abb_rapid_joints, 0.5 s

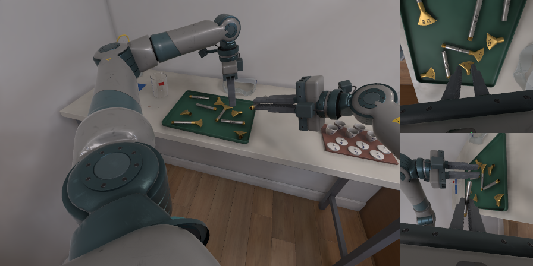R joints 80 -14 -75 69 -65 46 47, 483 442 152, -32 87 -38, 13 -36 -93, 10. L joints 90 85 -78 97 95 -92 161, 508 604 66, 14 -10 -98, 53 85 -1, 24. Torso joints 585. Camera 94 79 469, 35 67 -65, 89 -46 0
T_ROB_R: MoveAbsJ [79.8,-14.1,-74.5,69.0,-65.5,45.8,46.8], vmax, fine, tool0;
T_ROB_R: g_MoveTo 9.6;
T_ROB_L: MoveAbsJ [89.8,85.2,-78.3,97.4,94.9,-92.0,160.9], vmax, fine, tool0;
T_ROB_L: g_MoveTo 23.6;
Set_torso [585.4];

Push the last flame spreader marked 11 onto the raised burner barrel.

T_ROB_R: MoveAbsJ [79.9,-14.0,-74.7,69.0,-65.2,45.7,46.7], vmax, fine, tool0;
T_ROB_R: g_MoveTo 0.0;
T_ROB_L: MoveAbsJ [91.4,82.7,-82.8,96.6,94.0,-88.9,163.0], vmax, fine, tool0;
